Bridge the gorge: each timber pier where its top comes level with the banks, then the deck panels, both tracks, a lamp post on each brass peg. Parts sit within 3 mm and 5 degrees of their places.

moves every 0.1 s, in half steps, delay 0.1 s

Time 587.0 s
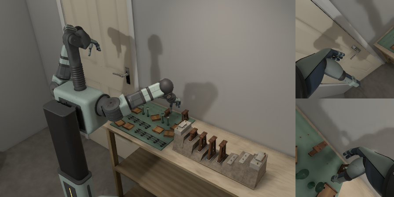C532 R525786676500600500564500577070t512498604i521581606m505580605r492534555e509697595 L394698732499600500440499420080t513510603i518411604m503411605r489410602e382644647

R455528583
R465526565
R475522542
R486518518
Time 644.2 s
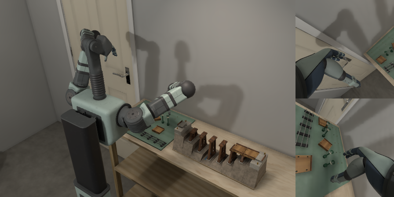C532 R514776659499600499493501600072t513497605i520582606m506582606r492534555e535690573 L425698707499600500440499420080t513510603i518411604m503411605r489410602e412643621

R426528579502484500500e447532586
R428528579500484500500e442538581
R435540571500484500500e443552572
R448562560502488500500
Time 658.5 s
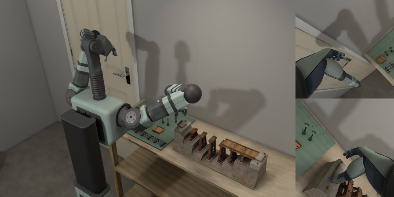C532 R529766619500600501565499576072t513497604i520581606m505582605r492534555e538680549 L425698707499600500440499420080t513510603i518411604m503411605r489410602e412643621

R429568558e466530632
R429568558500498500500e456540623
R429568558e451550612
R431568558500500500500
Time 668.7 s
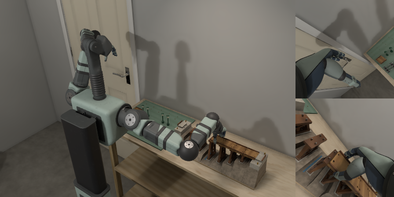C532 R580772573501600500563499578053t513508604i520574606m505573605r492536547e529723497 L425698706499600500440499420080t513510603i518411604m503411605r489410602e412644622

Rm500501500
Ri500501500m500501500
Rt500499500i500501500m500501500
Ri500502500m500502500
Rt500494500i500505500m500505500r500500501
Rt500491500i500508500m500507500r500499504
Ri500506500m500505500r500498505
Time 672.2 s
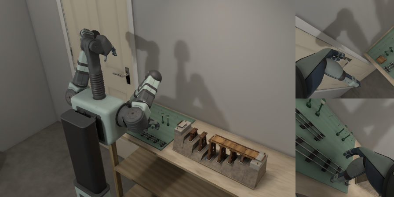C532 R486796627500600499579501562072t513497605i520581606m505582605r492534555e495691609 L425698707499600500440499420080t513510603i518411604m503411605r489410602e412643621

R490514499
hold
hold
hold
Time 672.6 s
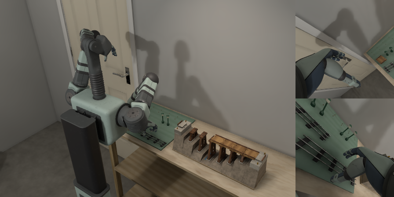C532 R483799628500600500579500561072t513497605i520581606m505582605r492534555e490695612 L425698707499600500440499420080t513510603i518411604m503411605r489410602e412643621

hold
hold
R503500495
hold
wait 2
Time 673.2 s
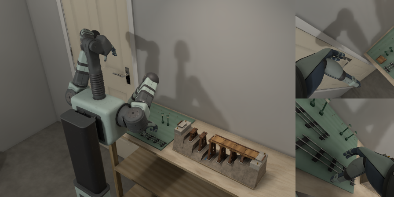C532 R484799628500600500579500561072t513497605i520581606m505582605r492534555e491695612 L425698707499600500440499420080t513510603i518411604m503411605r489410602e412643621

hold
B500502500
B500508500
R500500498 B501518500
B501529501
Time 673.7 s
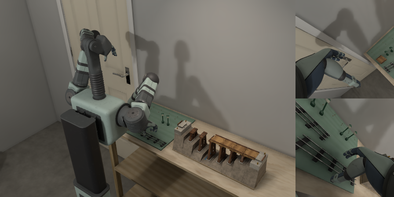C532 R483799628500600500579500561072t513497605i520581606m505582605r492534555e490695613 L425698707499600500440499420080t513510603i518411604m503411605r489410602e411643622

B501539501
B501546501
B502553501
B502557501
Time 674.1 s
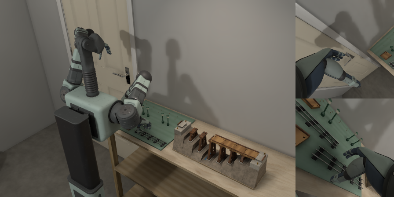C532 R471799638500600500579500562072t513497605i520581606m505582605r492534555e478696622 L412698717499600500440499420080t513510603i518411604m503411605r489410602e399643632

B502559501
B502558501
B502558501
B502554501
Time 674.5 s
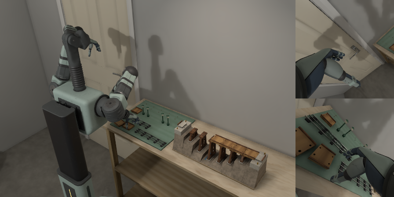C532 R452799654500600500579500562072t513497605i520581606m505582605r492534555e459695638 L392698733499600500440499420080t513510603i518411604m503411605r489410602e380643647

B502549501
B501542501
B501533501
B501524501
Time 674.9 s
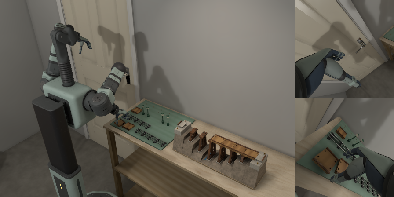C532 R434799667500600500578500562072t513497605i520581606m505582605r492534555e442695651 L375698746499600500440499420080t513510603i518411604m503411605r489410602e363643660

B500514500
hold
hold
R501498496
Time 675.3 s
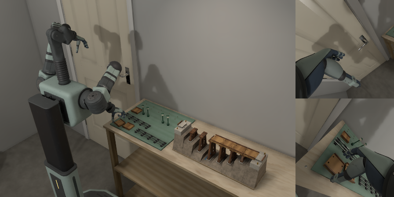C532 R429799671500600500578500562072t513497605i520581606m505582605r492534555e437695656 L369698750499600500440499420080t513510603i518411604m503411605r489410602e358643664

hold
hold
hold
hold
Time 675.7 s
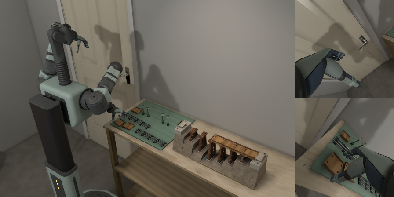C532 R430799671500600500578500562072t513497605i520581606m505582605r492534555e437695656 L370698750499600500440499420080t513510603i518411604m503411605r489410602e358643664

hold
hold
hold
R504502501500502500500
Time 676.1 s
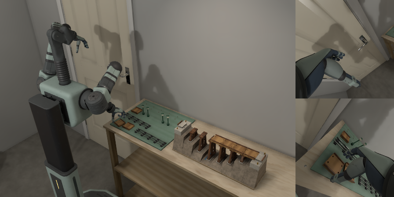C532 R430799671500600500578500562072t513497605i520581606m505582605r492534555e437695656 L370698750499600500440499420080t513510603i518411604m503411605r489410602e358643664

R507506507
R507512505500502500500
R504514501
R502512498
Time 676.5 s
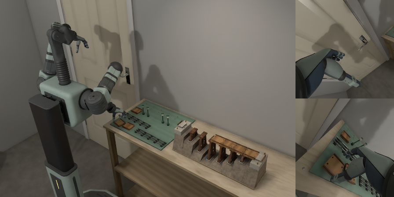C532 R431801672500600500579500561072t513497605i520581606m505582605r492534555e438696656 L370698750499600500440499420080t513510603i518411604m503411605r489410602e358643664

R502506498
hold
hold
hold
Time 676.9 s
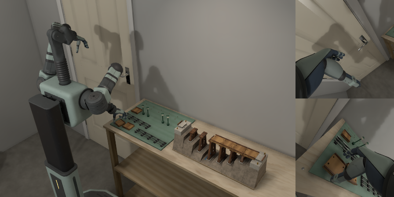C532 R431802673500600500579500561072t513497605i520581606m505582605r492534555e438698656 L370698750499600500440499420080t513510603i518411604m503411605r489410602e358643664

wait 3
R498508498t499503500i500498500m500497500
R498518498t499505500i500496500m500495500
R498522498
R500520498t500504500i500496500m500495500
R499516496t500504500i500496500m500495500e506520501
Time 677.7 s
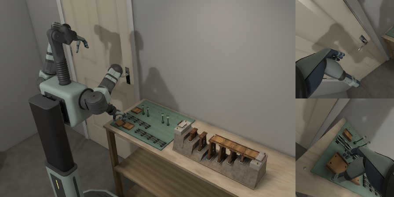C532 R431806673500600500579500561064t512501605i520578606m505578605r492534555e437701656 L370698750499600500440499420080t513510603i518411604m503411605r489410602e358643664

R499510496500498498500t500504500i500496500m500495500e514516498
Rt500504500i500496500m500495500
R502500498500500500500t500504500i500496500m500498500
Rt500499500i500496500m500500499
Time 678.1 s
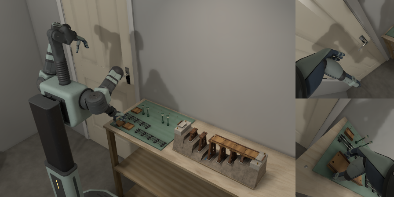C532 R430808673500600500579500562056t513504605i520574606m505573605r492534555e438704657 L370698750499600500440499420080t513510603i518411604m503411605r489410602e358643664

Rt500503500i500500499m500498500
Rt500510500i500498500m500495500r500500498
Rt501517499i500495500m500492499
Rt501517499i500493500r500500497
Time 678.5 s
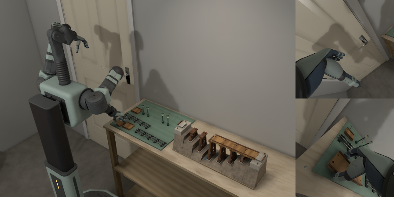C532 R431808673500600500579500562054t512505605i520573605m505572605r492534555e438704657 L370698750499600500440499420080t513510603i518411604m503411605r489410602e358643664

Rt501517499i499491500m500490499
R499496496r500500498
R499476496r500500498
R504456497r500500498
R530442496
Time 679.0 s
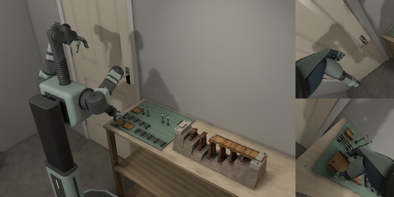C532 R431806673500600499579500562053t513506605i520572605m505572605r492534552e438702656 L370698750499600500440499420080t513510603i518411604m503411605r489410602e358643664

R561442490500498500500r500500498
R589452486
R603466484500496500500
R608472481500496500500r500501498e608466417
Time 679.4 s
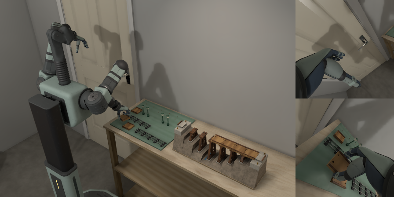C532 R442795671501600499578500562053t513506605i520572605m505571606r492534549e449690649 L370698750499600500440499420080t513510603i518411604m503411605r489410602e358643664

R606472481500496500500
R606468477
R604466476500496500500
R599464470500496500500r500501499
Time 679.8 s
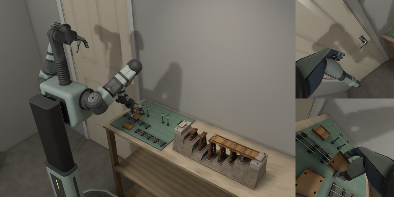C532 R465789668500600499577500564053t513506605i520572605m505571606r492535548e470683630 L370698750499600500440499420080t513510603i518411604m503411605r489410602e358643664

R598462466500496500500
R598462464500496500500
R596462465500496498500
R596460461500496498500e523502390
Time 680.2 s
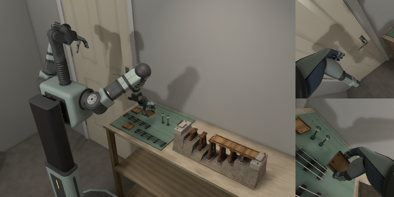C532 R486782661500600500575500566053t513506605i520572605m505571606r492536547e481678604 L370698750499600500440499420080t513510603i518411604m503411605r489410602e357643664

R591460457500496500500
R588460452500496500500
R586458448500496498500
R583458446500496498500
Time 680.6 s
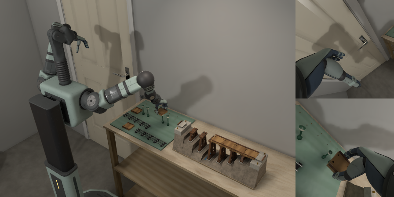C532 R506773652500600500573500568053t513506605i520572605m505571606r492536547e484679581 L370698750499600500440499420080t513510603i518411604m503411605r489410602e358643664

R583460444500496500500
R583466440500496500500
R582474434500496500500
R579484429498496498500e496524456
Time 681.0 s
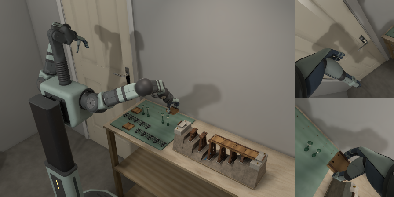C532 R525765640501600500571499570053t513506605i520572605m505571606r492536547e482681566 L370698750499600500440499420080t513510603i518411604m503411605r489410602e358643665

R574492423498496498500
R574496419500496500500
R573498417500496500500
R567496416500496498500
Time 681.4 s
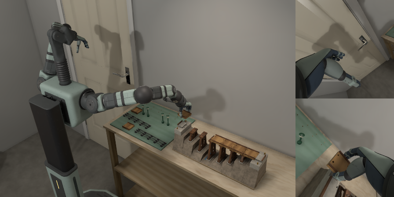C532 R542763624501600500569500573053t513506605i520572605m505571606r492536547e481687558 L370698750499600500440499420080t513510603i518411604m503411605r489410602e358643665

R563494413
R560490411500498498500
R558490405500496500500
R553490404500496500500
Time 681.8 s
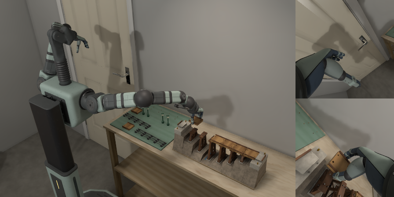C532 R556762605501600500567499574053t513506605i520572605m505571606r492536547e481690555 L370698750499600500440499420080t513510603i518411604m503411605r489410602e358643665

R552490406
R540506424500498498500
R527522448
R512526470
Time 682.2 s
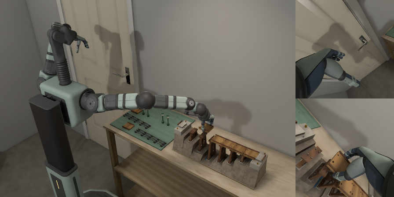C532 R567761587501600500565499576053t513506605i520572605m505571606r492536547e484694557 L370698749499600500440499420080t513510603i518411604m503411605r489410602e358643665

R503516490
R496508499
R494504499
R494500499500500500500
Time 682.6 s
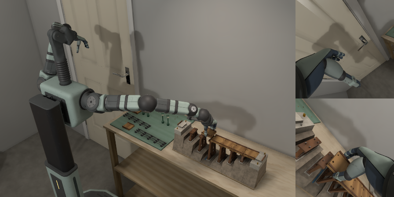C532 R569766583501600500564499577053t513506605i520572605m505571606r492536547e485698558 L370698750499600500440499420080t513510603i518411604m503411605r489410602e357643665

hold
hold
hold
hold
R494496501
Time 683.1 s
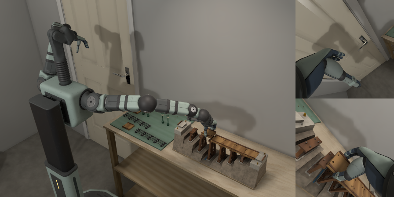C532 R569766583501600500564499577053t513506605i520572605m505571606r492536547e485699558 L370698750499600500440499420080t513510603i518411604m503411605r489410602e358643665

R490496503
Rt500517499i500493500m499491498r500501500
hold
R494498499
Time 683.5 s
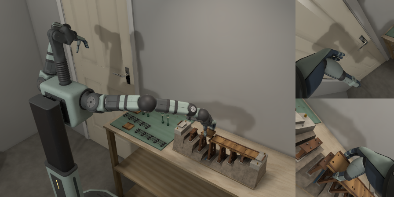C532 R569766584501600500564499577053t513506605i520572606m505571605r492536547e485698558 L370698750499600500440499420080t513510603i518411604m503411605r489410602e357643665

hold
hold
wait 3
R496496501500498500500
R494500501500498502500
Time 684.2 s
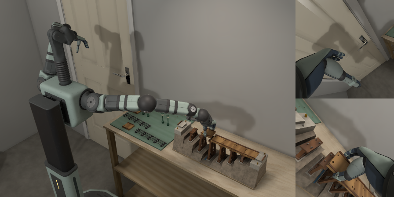C532 R568766584501600500564499577053t512506605i520572606m505571605r492537547e485698558 L370698750499600500440499420080t513510603i518411604m503411605r489410602e358643665

R494502501501498504500
R496504499
R496506499
R495508497
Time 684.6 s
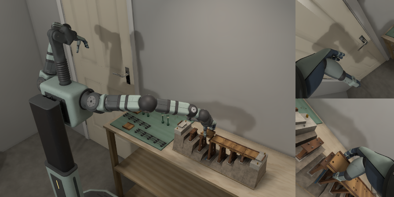C532 R568768584499600500563500578053t512506605i520572606m505571605r492537547e485699559 L370698750499600500440499420080t513510603i518411604m503411605r489410602e358643665

R497508496
R498508498
R496508499
R494508499
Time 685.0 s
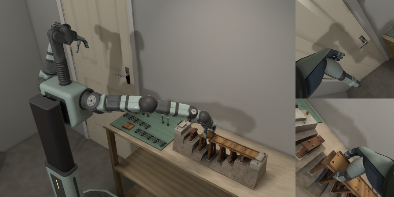C532 R569770584499600500563500577053t512506605i520572606m505571605r492537547e486701560 L370698750499600500440499420080t513510603i518411604m503411605r489410602e357643665

R494506499
hold
hold
hold
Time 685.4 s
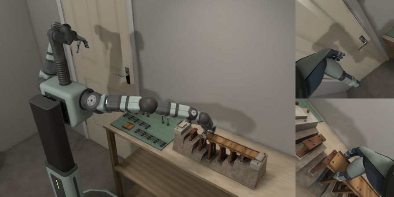C532 R568772584499600501563500578054t512505605i520572606m505572605r492537547e486702560 L370698750499600500440499420080t513510603i518411604m503411605r489410602e357643665

Rt500509500i500496500m500495499
Rt500499500i500499500m500499500
Ri500501500m500501500
Ri500501500
Rt500499500i500501500m500501500
Ri500501500m500501500
Rt500495500i500505500m500505500
Rt500493500i500508500m500509500r500499504
Rt500495500m500507500
Rr500499504
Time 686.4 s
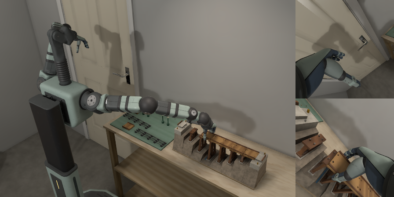C532 R568772584499600501563500578065t512500605i520578606m505578605r492536547e486702559 L370698750499600500440499420080t513510603i518411604m503411605r489410602e358643665

R494484503r500499504
R493464509r500499504
R482450531r500499504
R464450559
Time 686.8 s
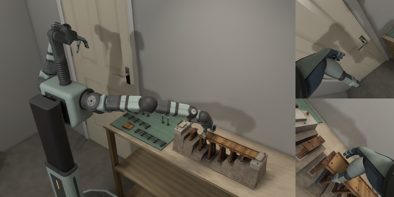C532 R568769585499600501563500578071t512497605i520581606m505581605r492535553e486700559 L370698749499600500440499420080t513510603i518411604m503411605r489410602e358643665

R449460582e484458486
R444476592500498500500
R441490597
R438498595500500500500
